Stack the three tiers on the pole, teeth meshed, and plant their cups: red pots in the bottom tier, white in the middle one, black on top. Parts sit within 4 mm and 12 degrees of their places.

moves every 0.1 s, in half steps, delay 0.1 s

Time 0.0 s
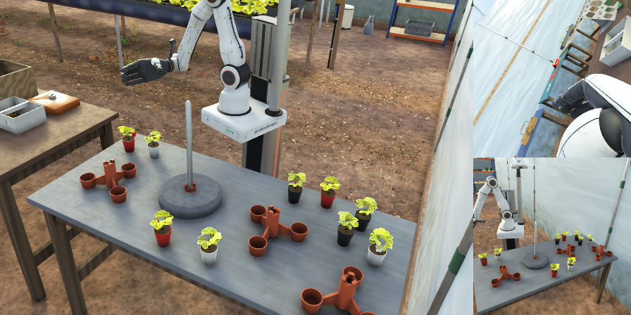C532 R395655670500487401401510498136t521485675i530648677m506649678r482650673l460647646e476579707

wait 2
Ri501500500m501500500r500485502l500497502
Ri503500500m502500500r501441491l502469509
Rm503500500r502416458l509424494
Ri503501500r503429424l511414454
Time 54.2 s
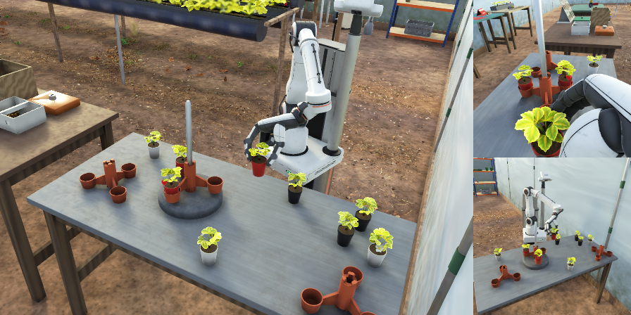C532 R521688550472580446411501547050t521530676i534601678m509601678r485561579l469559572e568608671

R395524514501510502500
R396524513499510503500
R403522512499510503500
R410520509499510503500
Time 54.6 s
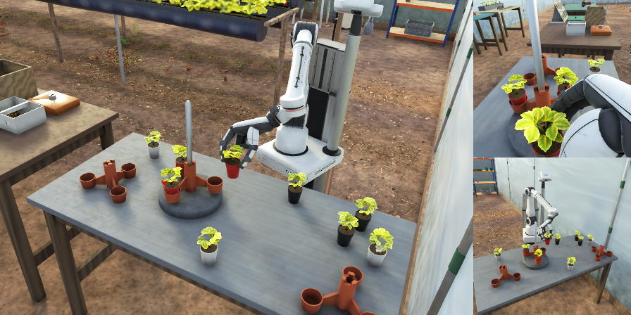C532 R499693552469580448414501552050t521530676i534601678m509601678r485561579l469559572e570608667

R429518507501508502500
R452516506501506502500
R477510503
R494502501
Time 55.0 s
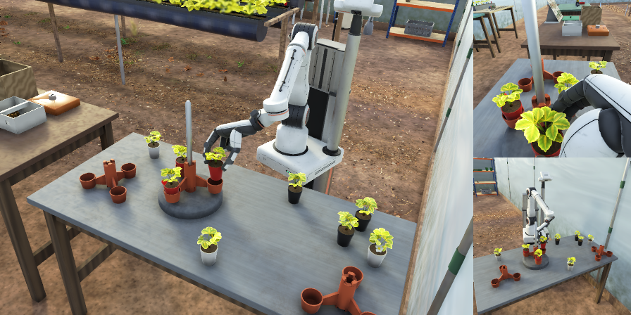C532 R485697554467580450417500556050t521530676i534601678m509601678r485561579l469559572e568608660

hold
hold
hold
hold
R502516504
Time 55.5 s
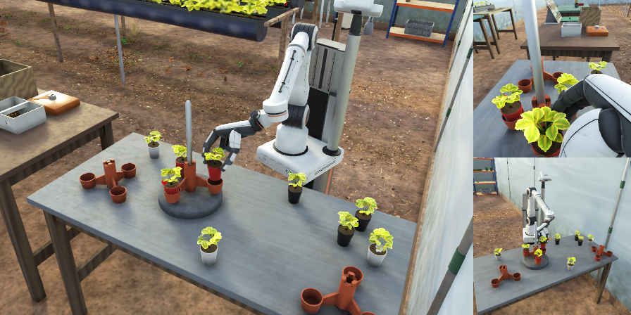C532 R484697554466580450417500556050t521530676i534601678m509601678r485561579l469559572e568608659

R501532506
R500540504
R501538502
R502538504
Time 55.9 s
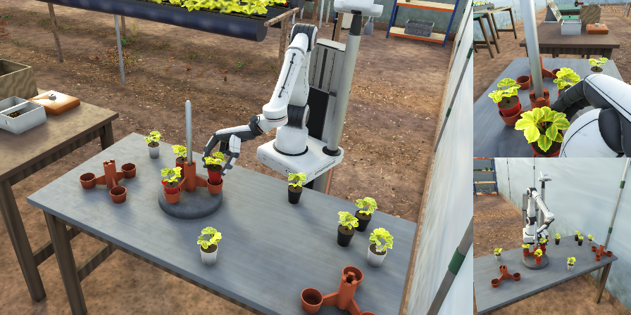C532 R485704554466579450417500556050t521530676i534601678m509601678r485561579l469559572e566608656

R500530504
R499514503
hold
R501498502
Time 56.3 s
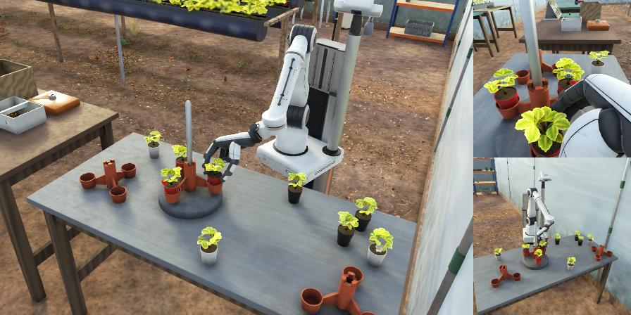C532 R485709554466579450417500556050t521530676i534601678m509601678r485561579l469559572e566608654

hold
Rt501506499i500497499m500497499
Rt500502500i500499500m500499500
Rt500499500i500501500m500501500
Rt500499500i500501500
Rt500498500i500502500m500502500
Rt500498500i500503500m500503500
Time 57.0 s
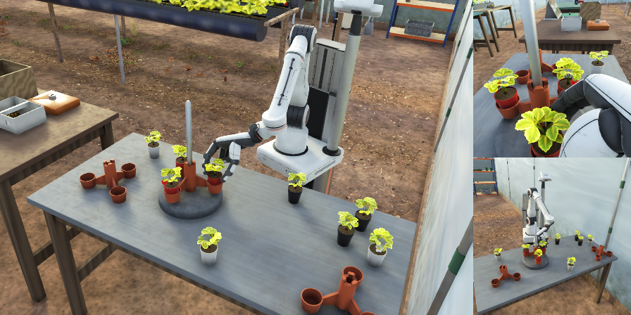C532 R485709554466580450417500556053t521528677i534602678m509603678r485561579l469559572e566608654

Rt500496500i500506500m500505500r500499502l500499502
hold
Rt500498500r500497508l501497507
Rr500498506l501498505
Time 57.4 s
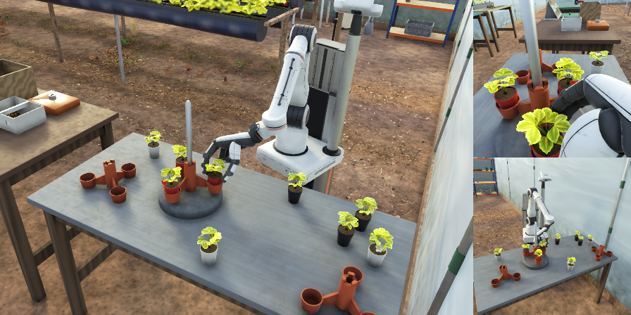C532 R485709554466580450417500556061t521525677i534607678m509607678r485560581l468558574e566608654

Rl502497505
Rr500500503l501499506
Rr500500503
Rr500500503
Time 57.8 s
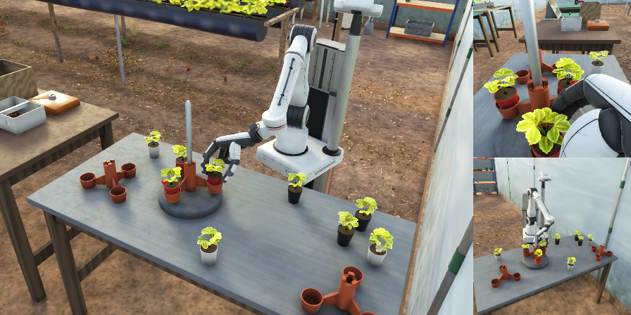C532 R485709554466580450417500556062t521524677i534608678m509608678r486558588l470555580e566608654

Rr500500503
R502498504t500498500i500503500m500503500r500500503l501500501
R510488517t500496500i500504500m500504500
R522474534r500499502
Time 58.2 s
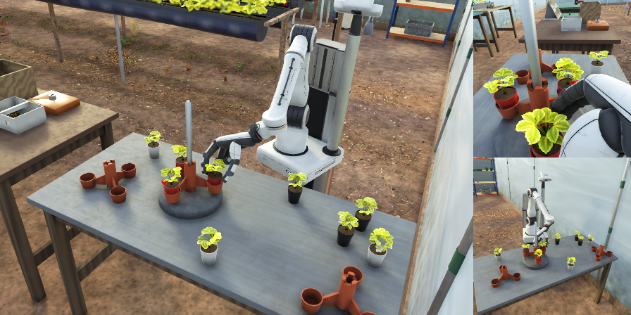C532 R485709555466580450417500556065t521524677i534610678m509609678r486558592l470555584e566608654

R526456550
R521442558
R494430560
R462426554500500500500
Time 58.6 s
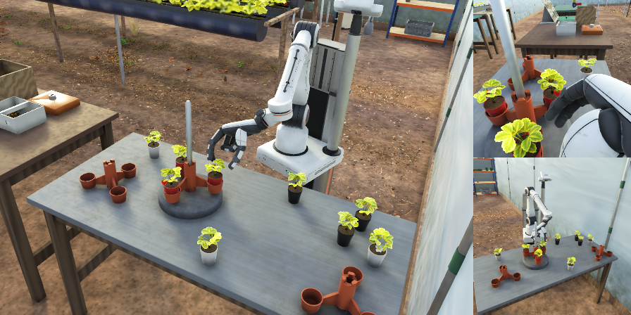C532 R490698566466579450417500556070t521521677i534612678m509612678r486557594l470555585e571608669

R433432542498502501500
R414444533498504501500
R401462524500506500500
R396474517499508503500
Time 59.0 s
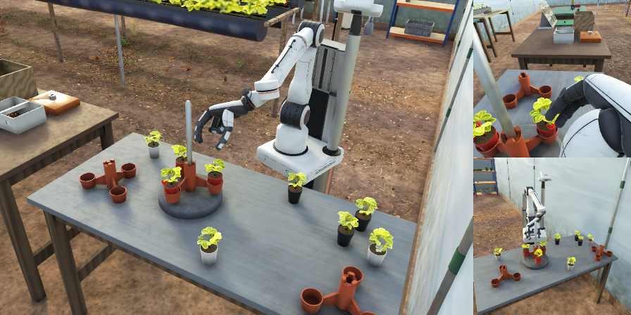C532 R474685574466579449418501557070t521521677i534612678m509612678r486557594l470555585e577609677

R391484515499510503500
R392494513499512503500
R390504509499512503500
R390512509500512504500
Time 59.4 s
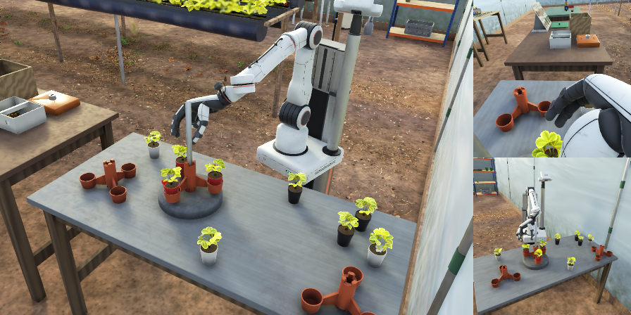C532 R448683577462579451422501562070t521521677i534612678m509612678r486557594l470555585e569607663

R393516510498512505500
R393520510498512505500
R397526508499512503500
R397530508499510503500
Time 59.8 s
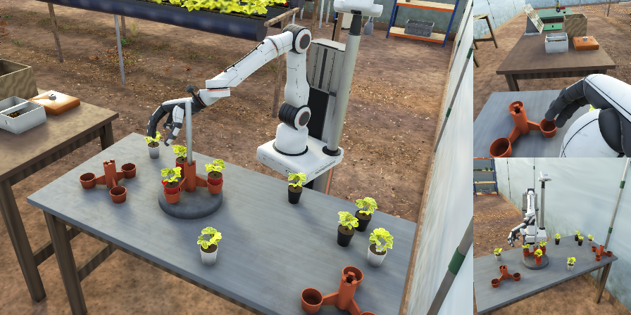C532 R427686579458578453426501567070t521521677i534612678m509612678r486557594l470555585e558608654

R397534508500510504500
R398538508498510505500
R403542503497508503500
R410542500499508503500
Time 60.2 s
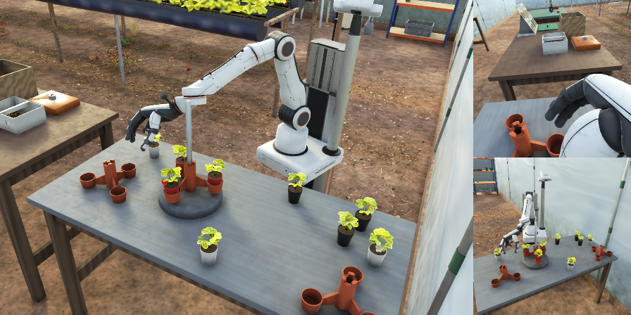C532 R402695580455577456431501572070t521521677i534612678m509612678r486557594l470555585e538616642

R432536495
R454526494
R479512496
hold
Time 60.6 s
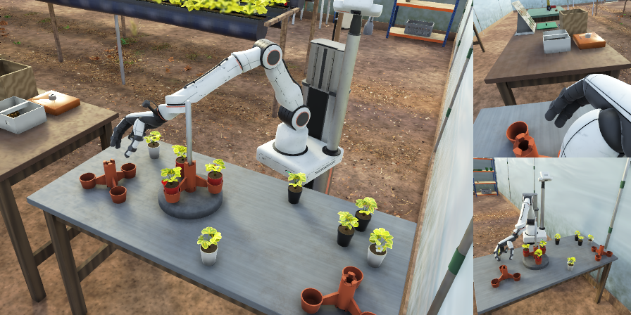C532 R391701580454577457432500573070t521521677i534612678m509612678r486557594l470555585e529621638

hold
hold
hold
hold
hold
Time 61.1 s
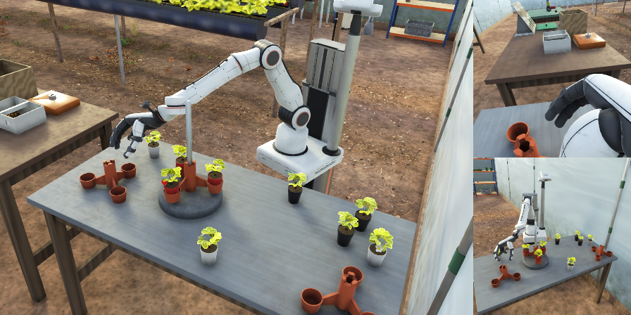C532 R391701579453577457432500574070t521521677i534612678m509612678r486557594l470555585e529621637

R502500499
hold
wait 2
R495510493
R485524487
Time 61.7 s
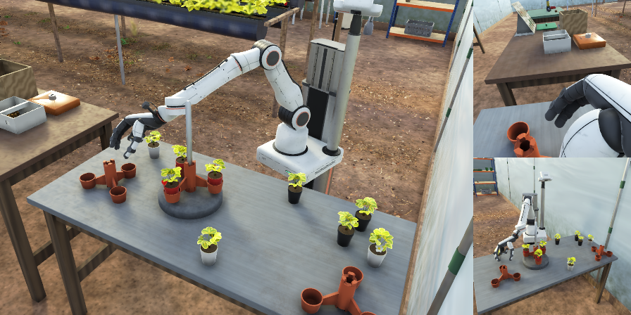C532 R391701579453577457432500574070t521521677i534612678m509612678r486557594l470555585e528621637

R479536481
R475540478t501504500i500497500m500497500
R473544475t501506500i500495500m500495500
R474542476i500495500m500495500
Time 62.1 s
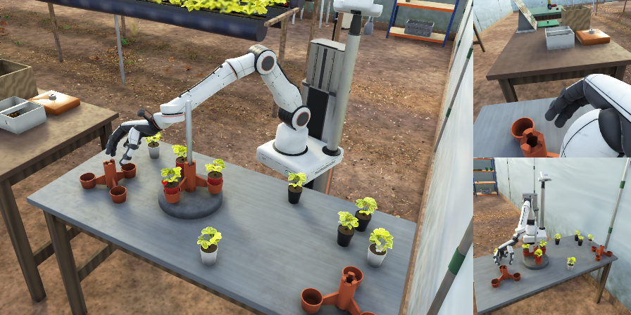C532 R386709575453577457432500574069t521521677i534611678m509611678r486557594l470555585e523626633

R479534481t500504500i500495500m500495500
R485524487t500501500i500499500m500499500
R493510494t500507499i500496499m500496499r500501498l500501498
R499502498t500499500i500499500m500499500r500501500l500501500
